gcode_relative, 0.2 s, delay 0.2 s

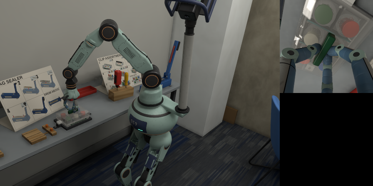R 319 -327 78, 0 4 -100, -5 -100 -4, 7, tips 0 -19 146, 8 5 143, -4 5 145. Base. Camera 1166 918 920, -69 -58 -43, -67 74 8

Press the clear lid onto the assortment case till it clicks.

G91 G1 X0.0 Y-0.2 Z4.1 A0.0 B0.0 C0.0 S4.2
